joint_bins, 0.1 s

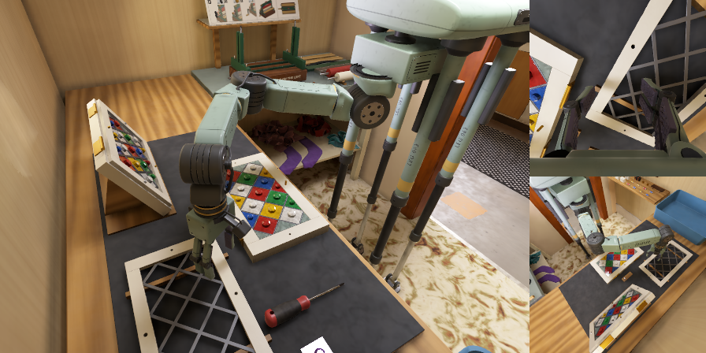R joints 22 99 -89 82 -80 92 -61, 777 190 86, -2 1 -100, 86 51 -1, 72. Torso joints 618. Base. Camera 887 592 622, -38 -69 -61, -89 46 3

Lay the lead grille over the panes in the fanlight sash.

114 126 126 105 126 129 111 154 128 128 128 128
